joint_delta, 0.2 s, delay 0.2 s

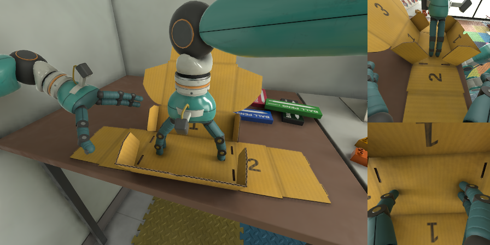R joints 80 14 -74 71 71 -83 -19, 451 65 797, 1 0 -100, -3 100 0, 122, tips 0 -71 145, 12 68 147, -12 68 147. L joints 32 44 -12 75 106 -84 5, 467 230 839, 2 -87 -50, -100 -2 0, 126, tips 0 102 126, 12 -101 129, -12 -101 130. Torso joints 477. Base. Head 13 34. Camera 193 20 1049, 81 19 -56, 23 -97 0

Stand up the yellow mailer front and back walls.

R495494492486494505496499t500503501i500502500m500502500 L536473485418509458425500t500500500i500500500m500499499 T499 B500500500
